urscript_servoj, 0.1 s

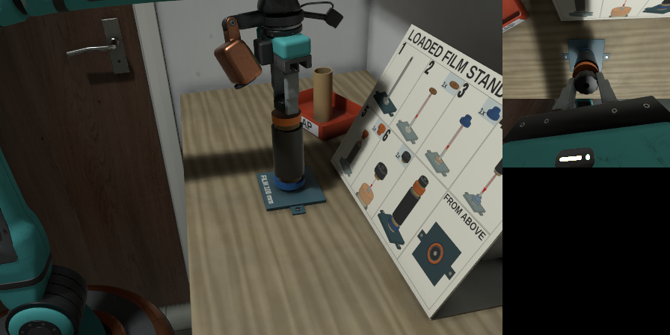R joints 6 -7 99 0 88 165, 579 -56 1043, 0 0 -100, 15 -99 0, 38. Camera 384 -800 1391, 14 84 -53, 97 -21 -8
servoj([0.1060, -0.1280, 1.7218, -0.0025, 1.5431, 2.8802])
rq_move(167)

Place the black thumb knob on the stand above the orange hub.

servoj([0.1057, -0.1276, 1.7253, -0.0023, 1.5402, 2.8805])
rq_move(144)
